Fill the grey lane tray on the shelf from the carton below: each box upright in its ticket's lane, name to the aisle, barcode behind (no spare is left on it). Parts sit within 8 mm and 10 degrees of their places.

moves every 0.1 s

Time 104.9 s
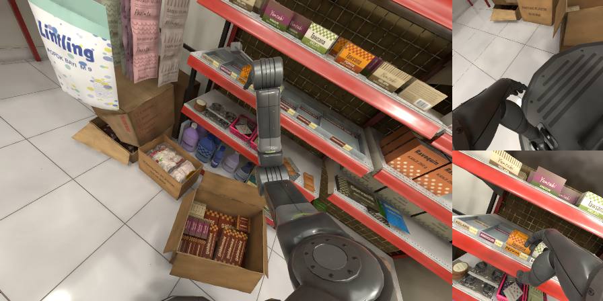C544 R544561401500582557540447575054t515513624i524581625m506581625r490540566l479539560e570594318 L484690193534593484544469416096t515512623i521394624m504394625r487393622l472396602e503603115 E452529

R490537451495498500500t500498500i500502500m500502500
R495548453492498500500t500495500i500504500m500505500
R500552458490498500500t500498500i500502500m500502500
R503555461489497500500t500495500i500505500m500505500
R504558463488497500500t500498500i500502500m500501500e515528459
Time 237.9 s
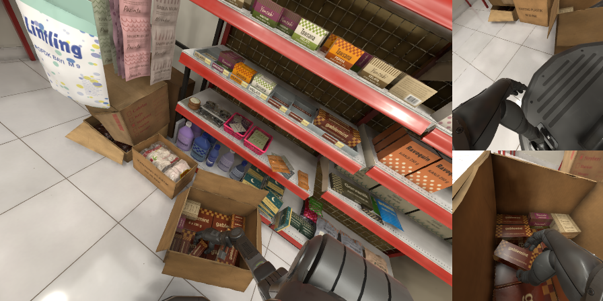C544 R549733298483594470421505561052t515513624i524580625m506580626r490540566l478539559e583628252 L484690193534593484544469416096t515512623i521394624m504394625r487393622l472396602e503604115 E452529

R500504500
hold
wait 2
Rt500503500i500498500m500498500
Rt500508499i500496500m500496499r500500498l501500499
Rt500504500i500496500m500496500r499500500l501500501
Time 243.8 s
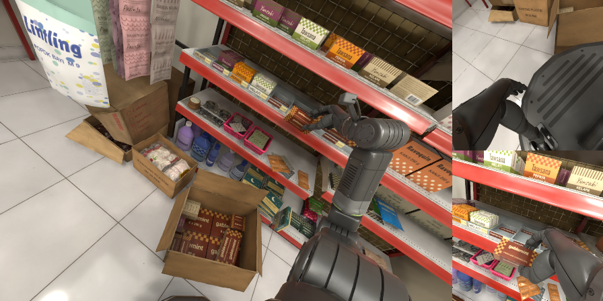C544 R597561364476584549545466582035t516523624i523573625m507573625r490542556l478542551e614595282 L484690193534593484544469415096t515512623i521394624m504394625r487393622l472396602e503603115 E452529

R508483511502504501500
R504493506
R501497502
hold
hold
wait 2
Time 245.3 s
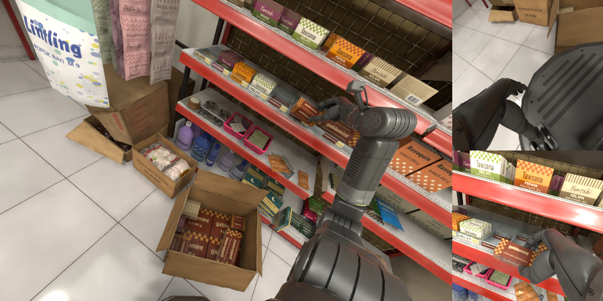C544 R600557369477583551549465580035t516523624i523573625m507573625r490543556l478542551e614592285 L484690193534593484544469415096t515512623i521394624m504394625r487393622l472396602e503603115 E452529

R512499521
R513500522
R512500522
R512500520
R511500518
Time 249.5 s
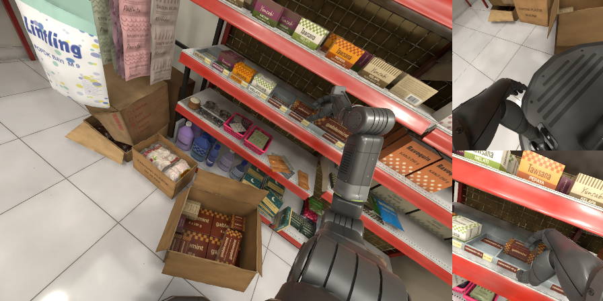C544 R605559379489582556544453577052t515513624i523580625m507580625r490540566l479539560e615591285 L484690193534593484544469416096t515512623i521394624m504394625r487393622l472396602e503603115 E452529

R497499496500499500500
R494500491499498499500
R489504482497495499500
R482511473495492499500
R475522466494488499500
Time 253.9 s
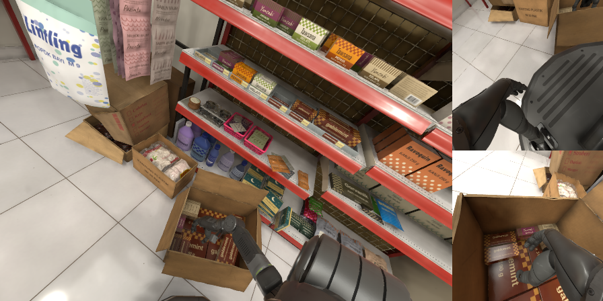C544 R541717306489594468431516570052t515513624i523580625m507580625r490540566l479539560e585627245 L484690193534593484544469415096t515512623i521394624m504394625r487393622l472396602e503603115 E452529

R500520500
R500522501
R500521501
R500519501
R500518500
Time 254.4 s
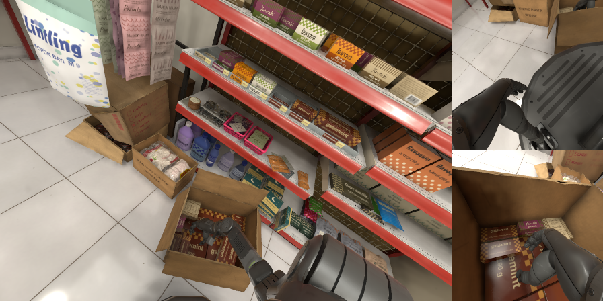C544 R541728306489594468431516570052t515513624i523580625m507580625r490540566l479539560e580629250 L484690193534593484544469415096t515512623i521394624m504394625r487393622l472396602e503603115 E452529

R500515500
R500512498
R499507491
R499502485
R503499487e509497492
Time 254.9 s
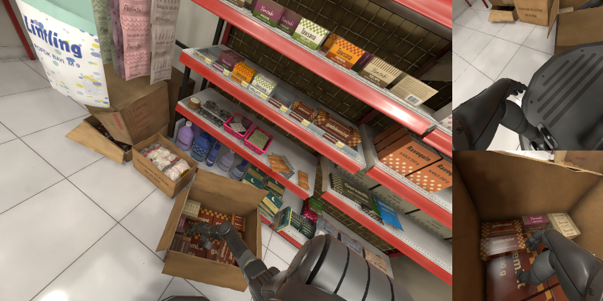C544 R541733303489594468431516570053t515513624i523581625m507580625r490540566l479539560e577630251 L484690193534593484544469416096t515512623i521394624m504394625r487393622l472396602e503603115 E452529

R509499492e511496498
R512500494i501496500e510496500
R512500494499499500500e507498499
R512500494i502494500
R513500493i502493500
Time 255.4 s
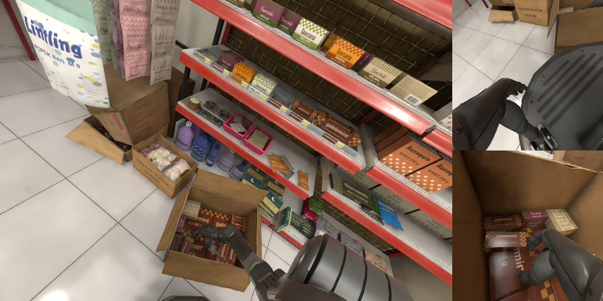C544 R546733302489594468431516571054t515513624i523584625m507580625r490540566l479539560e581628250 L484690193534593484544469415096t515512623i521394624m504394625r487393622l472396602e503603115 E452529

R512500492
R511500492i502492500
R510500498i502492500
R508499504
R504493505
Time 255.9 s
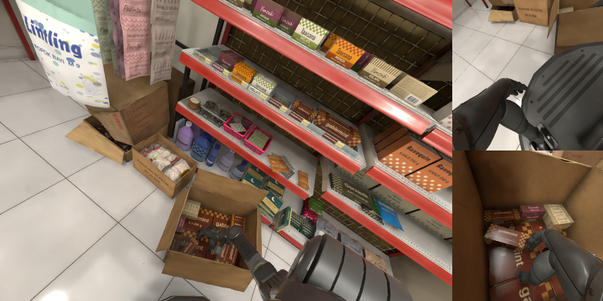C544 R552733301489594468431516570051t515513624i524577625m507580625r490540566l479539560e583628251 L484690193534593484544469416096t515512623i521394624m504394625r487393622l472396602e503603115 E452529

R502486503
R501483500i500503500
R499483500i499504500
R493484499500496502500i499504500
R485484499501492504500
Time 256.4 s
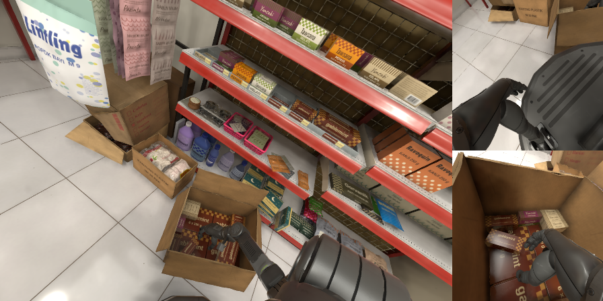C544 R551726302489594468429515569052t515513624i524579625m507580625r490540566l479539560e589625248 L484690193534593484544469415096t515512623i521394624m504394625r487393622l472396602e503603115 E452529

R476483497503490506500
R470482496504489507500i500501500
R472487496503491506500
R480494498502495504500
R490499499501498502500
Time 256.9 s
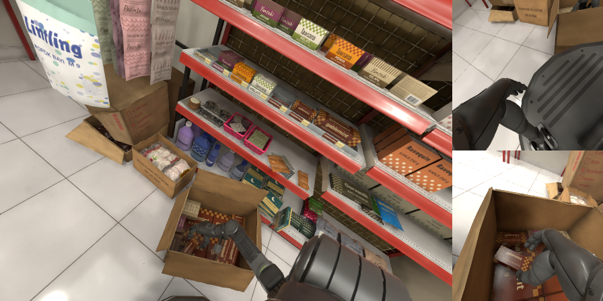C544 R539720300485594470418506557052t515513624i524580625m507580625r490540566l479539560e588626247 L484690193534593484544469415096t515512623i521394624m504394625r487393622l472396602e503603115 E452529

hold
hold
R500499500
R500500500
R500504499
R500510498499501500500
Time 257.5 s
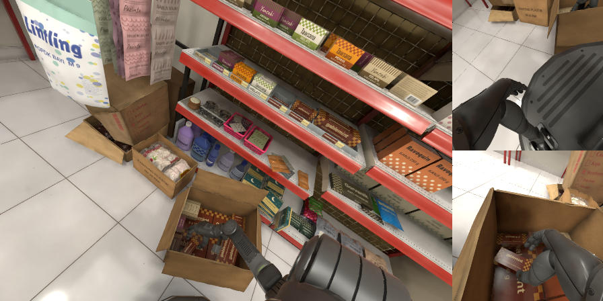C544 R538721300485594470418504557052t515513624i524580625m507580625r490540566l479539560e587626247 L484690193534593484544469415096t515512623i521394624m504394625r487393622l472396602e503603115 E452529

R499517498
R498521498498502499500
R499522498
R500519499
R500515500
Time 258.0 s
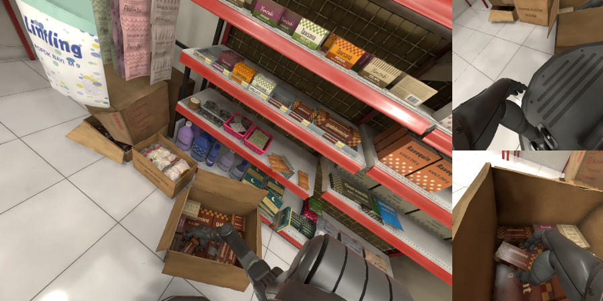C544 R537731299485594468419506558052t515513624i524580625m507580625r490540566l479539560e580629252 L484690193534593484544469415096t515512623i521394624m504394625r487393622l472396602e503603115 E452529

R500510500
R500506500
R500503501
hold
R501500500
hold
Rt500503500i500499500m500499500
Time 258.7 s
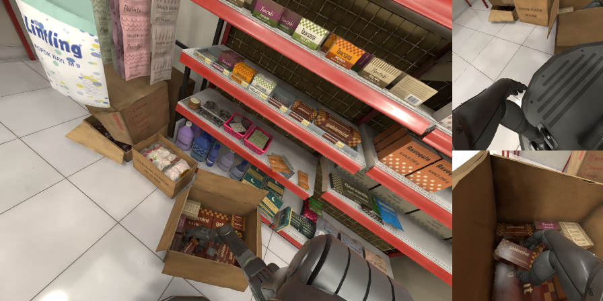C544 R537734299485594469419506558052t515513624i524580625m507580625r490540566l479539560e577630254 L484690193534593484544469416096t515512623i521394624m504394625r487393622l472396602e503603115 E452529

Rt500509499i500496500m500496499r500500498l500500499
Rt500505500i500495500m500495500r500500499l500501500
Rt500512499i500494500m499493499r500500499l500500499
Rt500499500i500498500m500499500r500500501l500500501
hold
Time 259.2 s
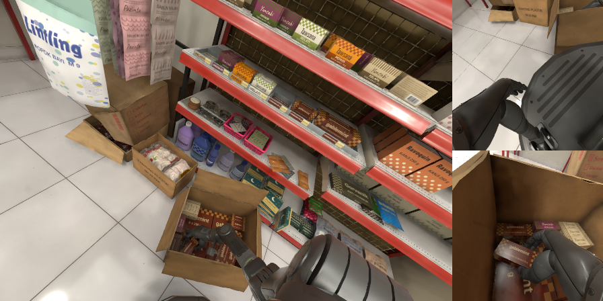C544 R537734299485594469419506558040t515520624i524575626m506575625r490540565l479539559e577630254 L484690193534593484544469416096t515512623i521394624m504394625r487393622l472396602e503603115 E452529

R500500500t500504500i500497500m500497500
Rt501518497i499491498m500491498r500500498l500500498
Rt502530492i499485497m499485496r500500497l501500497
Rt502531490i498484496m499485495
Rt504537486i498481495m499482494r500500497l501501497
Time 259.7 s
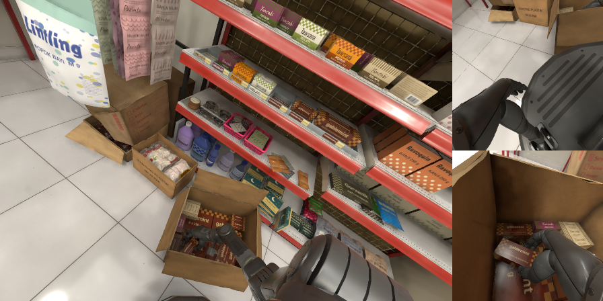C544 R537734299485594469419506558036t515522624i524573625m506574625r490540564l479539557e577630254 L484690193534593484544469416096t515512623i521394624m504394625r487393622l472396602e503603115 E452529

Rm499482493r500500497
Rt504538485i498479495m500481493l500500498
Rt504538484i498479494m500480492r500500497l500500498
R500496501
R502491502r500501497l500501498
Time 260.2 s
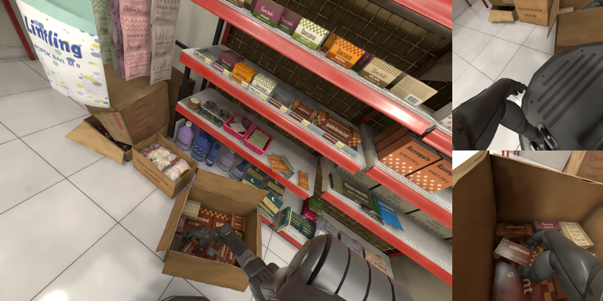C544 R537734299485594469419506558035t515523624i524573625m507574625r490540560l479540554e577630254 L484690193534593484544469416096t515512623i521394624m504394625r487393622l472396602e503603115 E452529

R502482502
R501472501r500501498l500501498
R500469500
R500476499
R500485500r499501499l500501499
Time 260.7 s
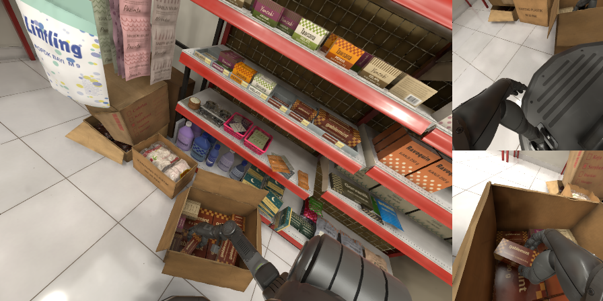C544 R538723300485594469419506558035t515523624i524573625m507574625r491541557l478541552e586626248 L484690193534593484544469415096t515512623i521394624m504394625r487393622l472396602e503603115 E452529

hold
hold
Rr500502499
hold
R500495500501501500500
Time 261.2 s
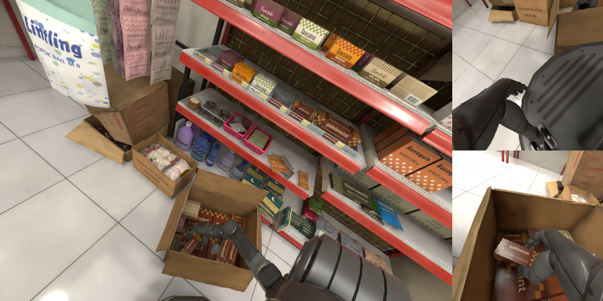C544 R538721300485594469419506558035t515523624i524573625m507574625r490543556l478542551e587626248 L484690193534593484544469415096t515512623i521394624m504394625r487393622l472396602e503603115 E452529

R500490501501503500500
R503479504503506500500
R506465510505509501500
R510453517507512500500
R513445524508513500500e515487476
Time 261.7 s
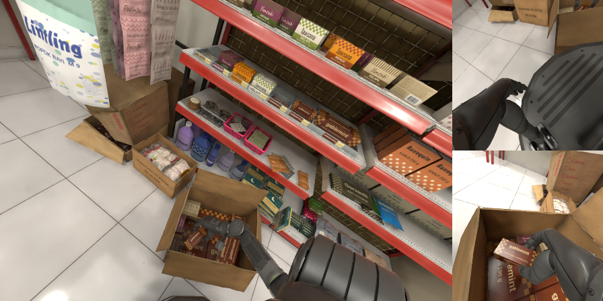C544 R541705306481596479429501570035t515523624i524573625m507574625r490543556l478542551e594622240 L484690193534593484544469415096t515512623i521394624m504394625r487393622l472396602e503603115 E452529

R516439529509514499500e511488477
R517439531509514499500e509490482
R518439533509515498500e516487492
R519440533508515498500
R519440533508515499500
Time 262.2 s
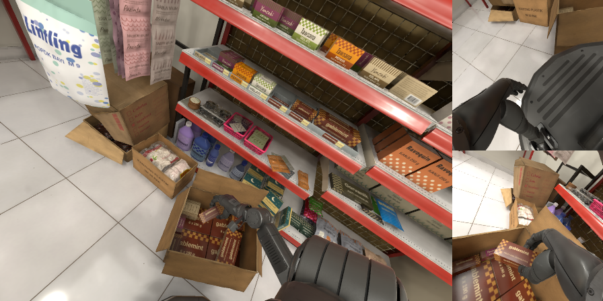C544 R550673323481598500449490585035t515523624i523573625m507573624r490543556l478542551e600616232 L484690193534593484544469415096t515512623i521394624m504394625r487393622l472396602e503603115 E452529

R519441533508515500500
R520441532507516500500
R521441531507517500500e492508508
R522439530507517501500e492509514
R522439528506517502500e494508520
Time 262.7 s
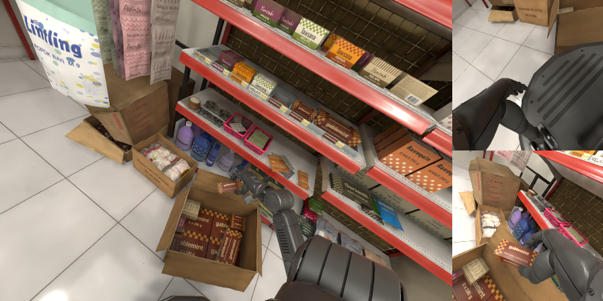C544 R561643340482597518476478595035t515523624i523573625m507573624r490543556l478542551e598618235 L484690193534593484544469415096t515512623i521394624m504394625r487393622l472396602e503603115 E452529

R523438527505518502500
R524437526505518503500
R524438523505517504500
R525437521505517505500
R525437518505517506500
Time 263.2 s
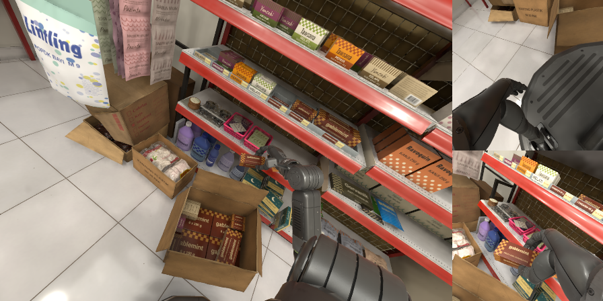C544 R574611353482593532508470595035t515523624i523573625m507573624r490543556l478542551e599619252 L484690193534593484544469416096t515512623i521394624m504394625r487393622l472396602e503603115 E452529

R525436516505516507500
R526435514505515507500
R527435512505514507500
R527435511505513507500
R528435511505512508500
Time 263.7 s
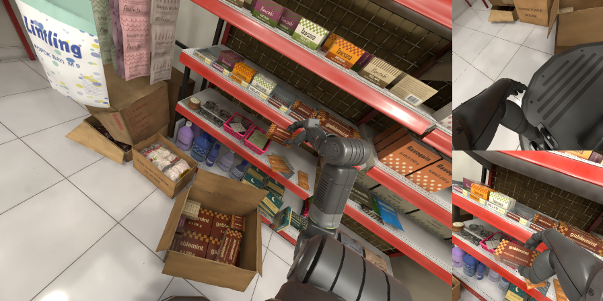C544 R588577360480587544536465586035t515523624i523573625m507573624r490543556l478542551e604610274 L484690193534593484544469416096t515512623i521394624m504394625r487393622l472396602e503603115 E452529

R527440512505510507500
R524449513504508506500
R519462513503506504500
R513476511502505502500
R507488508
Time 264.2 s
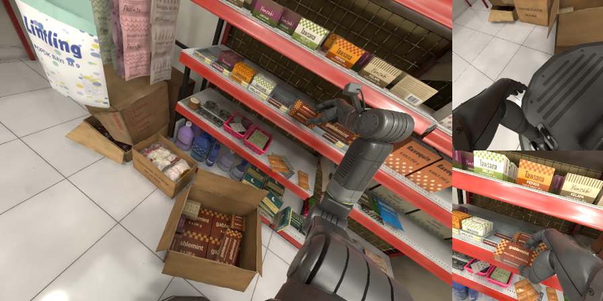C544 R598557367478583551549464579035t515523624i523573625m507573624r490543556l478542551e608597289 L484690193534593484544469416096t515512623i521394624m504394625r487393622l472396602e503603115 E452529

R502495503501501500500
hold
hold
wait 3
Rt505539483m498481493
hold
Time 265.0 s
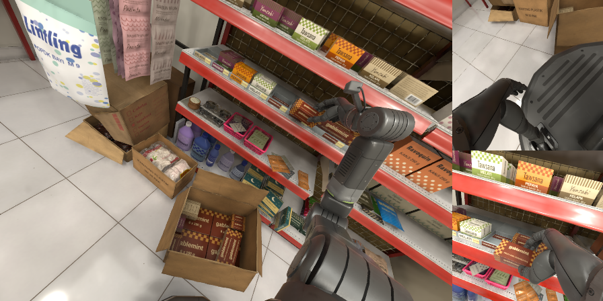C544 R599557368478583552549464579035t515523624i523573625m507573624r490543556l478542551e608596290 L484690193534593484544469415096t515512623i521394624m504394625r487393622l472396602e503603115 E452529

hold
R505499508502500502500
R511499516503499503500
R513500521
R512500521
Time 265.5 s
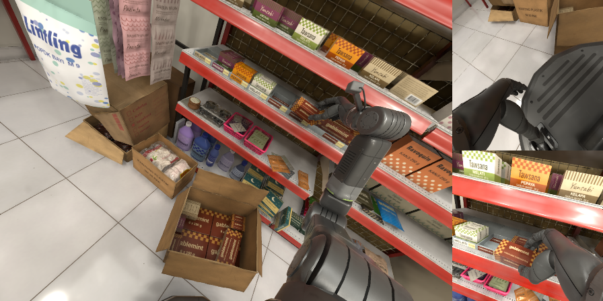C544 R602557373475581553550463579035t515523624i523573625m506573624r490543556l478542551e608596291 L484690193534593484544469416096t515512623i521394624m504394625r487393622l472396602e503603115 E452529

R512500521
R512500520
R511499518
R508500514
R504503508
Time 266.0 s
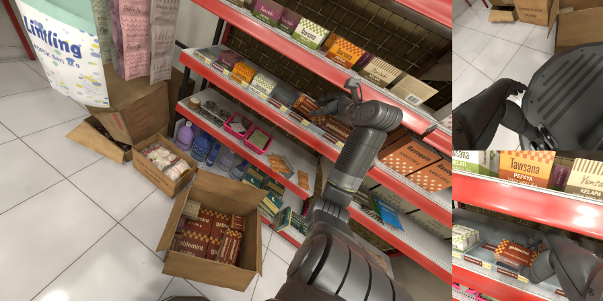C544 R608558383476581553550463579035t515523624i523573625m506573624r490543556l478542551e608593294 L484690193534593484544469416096t515512623i521394624m504394625r487393622l472396602e503603115 E452529

R502507502
R503505497
R504503496
R502502498499500498500
R500505502498500496500
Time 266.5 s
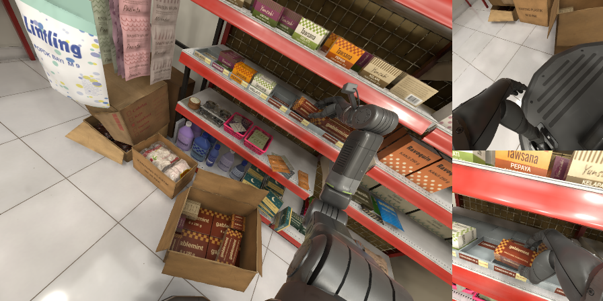C544 R609561384476581553550463579035t516523624i523573625m506573624r490543556l478542551e608594292 L484690193534593484544469415096t515512623i521394624m504394625r487393622l472396602e503603115 E452529

R500505507497500495500
R501503511496500496500
R504501513
R506500514499500498500
R507499514501500499500t504538484
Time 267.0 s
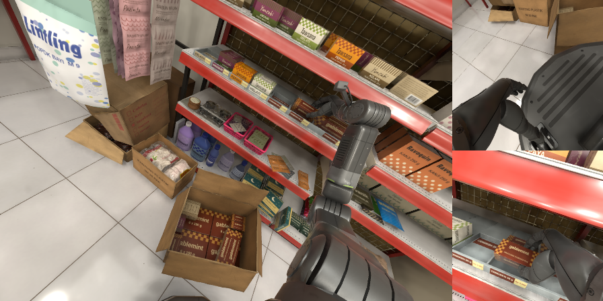C544 R611564389481585549547464581035t516523624i523573625m506573624r490543556l478542551e609591294 L484690193534593484544469415096t515512623i521394624m504394625r487393622l472396602e503603115 E452529

R507499513
R506500510
R504499506
R501499503
R500498501
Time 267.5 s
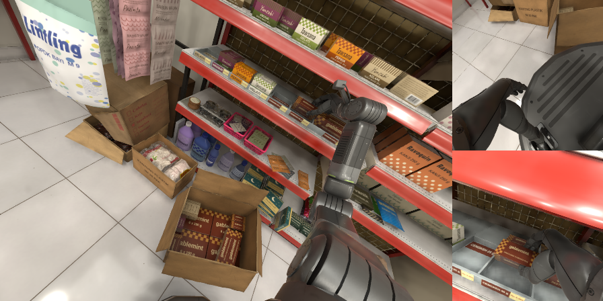C544 R614564394481585549547464580035t516523624i523573625m506573624r490543556l478542551e609589296 L484690193534593484544469416096t515512623i521394624m504394625r487393622l472396602e503603115 E452529

hold
hold
R499499497
R498500496t502530490i499484496m499486496
R498500496t500511498i500495499m500495499
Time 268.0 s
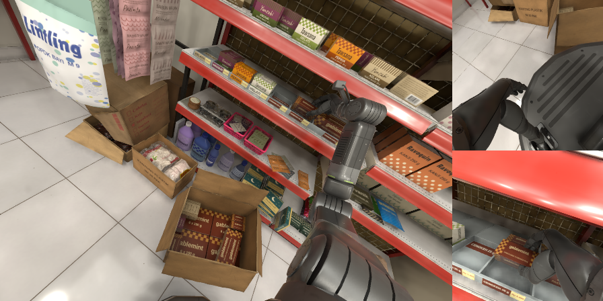C544 R613564394481585550547463580035t516523624i523573625m506573624r490543556l478542551e609589296 L484690193534593484544469415096t515512623i521394624m504394625r487393622l472396602e503603115 E452529

Rt500499500i500501500m500501500
Rt500499500i500501500m500501500
Rt501499500i500502500m500502500
hold
R499499499501500499500t501497500i500504500m500504500
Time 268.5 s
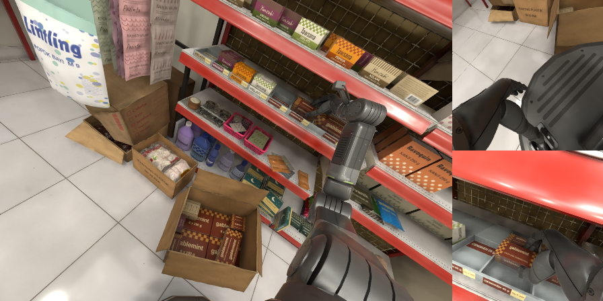C544 R613564393481585550547463580041t516520624i523576625m506576625r490543556l478542551e609589295 L484690193534593484544469415096t515512623i521394624m504394625r487393622l472396602e503603115 E452529

R499499498502500498500t500497499m500503500
R499498497503500498500t500495499i500504500r500499501l500500501
R499494497504500498500t499496500r500498504l501498503
R499491498505500497500r500499503l501497504
R499489499505500497500t499500501i500499500r500498506l500499503
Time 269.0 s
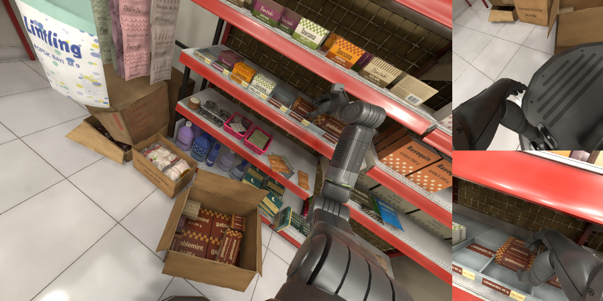C544 R613563393485582555545457578050t515514624i523580625m506579625r490542559l479540554e608591294 L484690193534593484544469415096t515512623i521394624m504394625r487393622l472396602e503603115 E452529

R499490498504500498500i500498500r500499504l500499502
R499493498t500501500r500500504l500500502
R498496498r500500503
R495496493r500499503l500500502
R491495484r500500502e502504494
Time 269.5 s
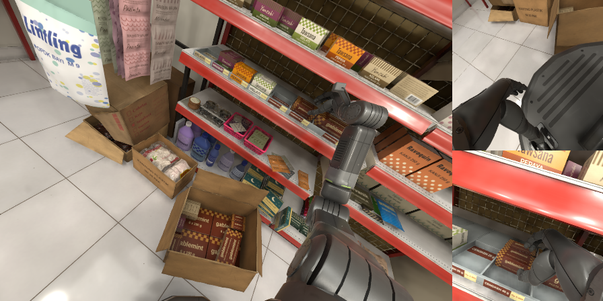C544 R612560391486581557545453576048t515515624i523579625m506579625r490540565l478539557e608592294 L484690193534593484544469416096t515512623i521394624m504394625r487393622l472396602e503603115 E452529

R486495475r500500502l500500502
R483496470r500500501
R485497474l501500502
R490498482
R495499491
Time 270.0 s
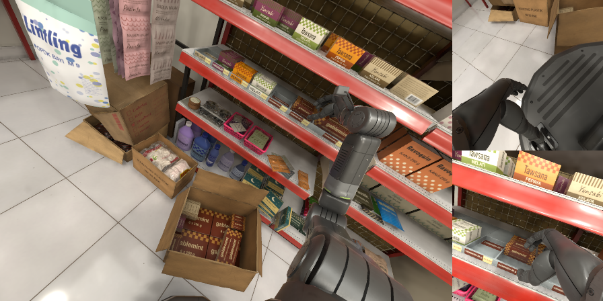C544 R605558379486581558545453576048t515515624i523579625m506579625r490540566l479539559e608596290 L484690193534593484544469415096t515512623i521394624m504394625r487393622l472396602e503603115 E452529

hold
hold
hold
R497499496500498498500
R494500491500495497500
R488503483500491495500
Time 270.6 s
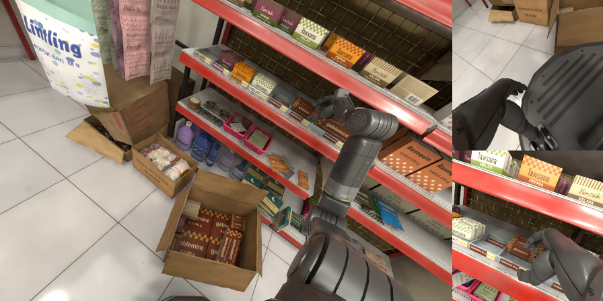C544 R604559377486581557540452578048t515515624i523579625m506579625r490540566l479539560e608597289 L484690193534593484544469415096t515512623i521394624m504394625r487393622l472396602e503603115 E452529

R483508477500487493500
R477519472500482490500
R473530470499477489500
R470542470498474489500
R469549472498472488500
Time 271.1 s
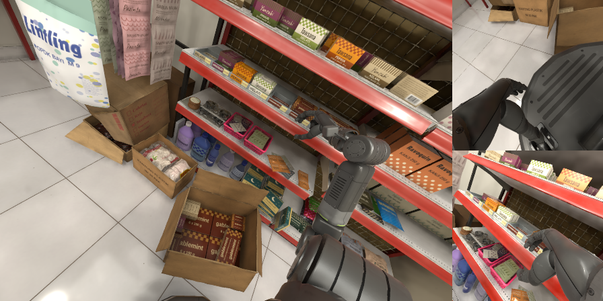C544 R591574362481585550500449586048t515515624i523579625m506579625r490540566l479539560e606608276 L484690193534593484544469415096t515512623i521394624m504394625r487393622l472396602e503603115 E452529

R469556475498472488500
R471558478497473488500
R472561480497473488500
R473561481497474488500
R474562482498474487500
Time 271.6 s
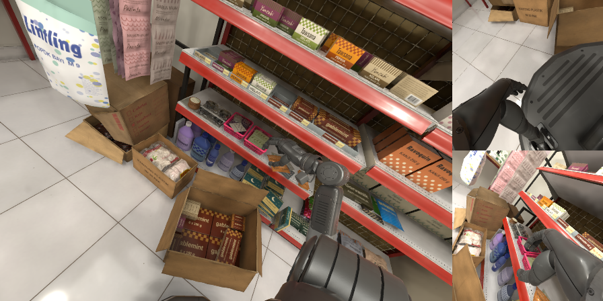C544 R576605351481591536450459576048t515515624i523579625m506579625r490540566l479539560e602617256 L484690193534593484544469415096t515512623i521394624m504394625r487393622l472396602e503603115 E452529

R474563483499475486500
R474563483499475486500e494504481
R474563482500475486500t500502500i500498500m500498500e494504485
R474564482501475485500t500505500r500500499e495503487
R475564482503475484500t500502500e497502490
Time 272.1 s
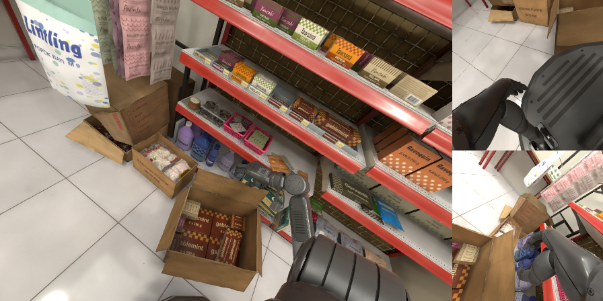C544 R563639342490595530414477545044t515518624i523577625m506577625r490540566l479539560e599619246 L484690193534593484544469416096t515512623i521394624m504394625r487393622l472396602e503604115 E452529

R475562483504475484500t500506500i500497500m500498500e496502494
R475564482504475485500t500499500i501500500m500500501e496503497
R475563483504475485500e495503501
R476565484505475485500t500497500i500501500m500501500e494504504
R477563486506475486500r500500501e492506508
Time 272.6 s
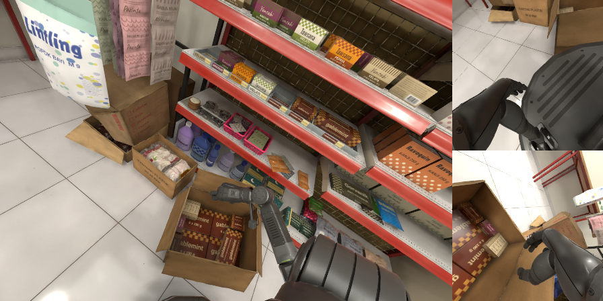C544 R551673334502593536400502501044t515518624i524577625m506577625r490540566l479539560e597621246 L484690193534593484544469416096t515512623i521394624m504394625r487393622l472396602e503604115 E452529

R478564486505475486500e490507512
R480563488504475486500e488508517
R483561490504476487500e485508520
R489554493503480489500e485508520
R493541496502485491500
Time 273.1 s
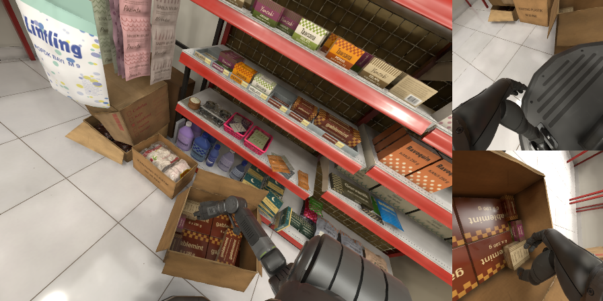C544 R543704329506589544411525463044t515517624i524577625m506577625r490540566l479539560e590624254 L484690193534593484544469416096t515512623i521394624m504394625r487393622l472396602e503603115 E452529

R496528498501489494500
R498516499500493496500
R500507500
hold
hold
hold
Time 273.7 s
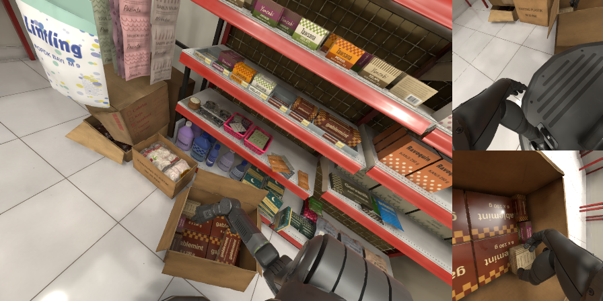C544 R543711329507589545415529455044t515517624i524577625m506577625r490540566l479539560e587626259 L484690193534593484544469416096t515512623i521394624m504394625r487393622l472396602e503603115 E452529

hold
R500503499
R500507499
R500514499501500500500
R499520500
R499522499501500500500
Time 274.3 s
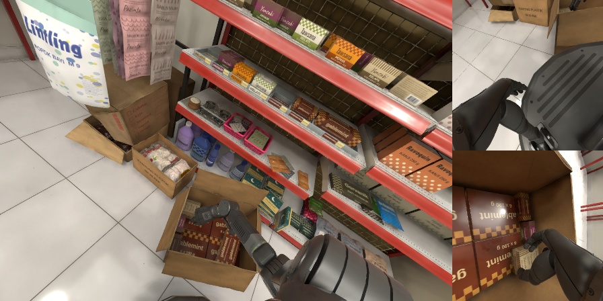C544 R543716328507589546415529456044t515517624i524577625m506577625r490540566l479539560e585627260 L484690193534593484544469416096t515512623i521394624m504394625r487393622l472396602e503603115 E452529

R500521499
R500522499
R500524500
R500522500
R500518501
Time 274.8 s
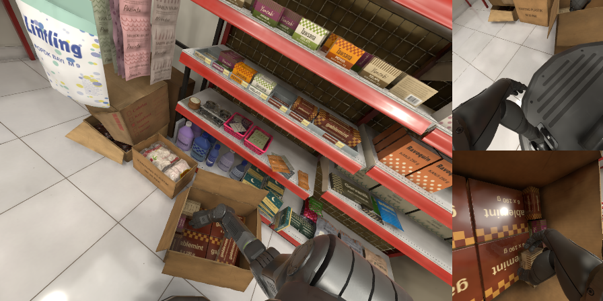C544 R543729328507588546415530456044t515517624i524577625m506577625r490540566l479539560e578629264 L484690193534593484544469416096t515512623i521394624m504394625r487393622l472396602e503603115 E452529

R501510507
R503503514
R508499511
R512498504m500498500
R515498501
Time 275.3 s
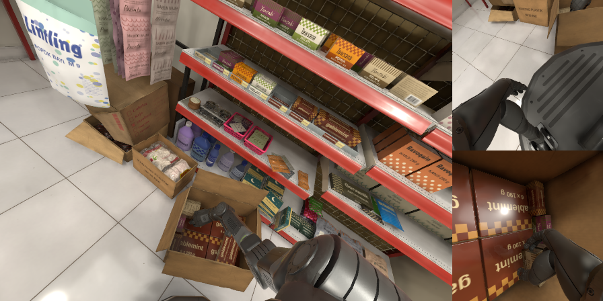C544 R545732331506589546416529455047t515517624i524577625m507582626r490540566l479539560e575628269 L484690193534593484544469416096t515512623i521394624m504394625r487393622l472396602e503603115 E452529

R516499501m499493500
R516499503m499492499
R516498503
R512498499m498491499
R507497494m498491499
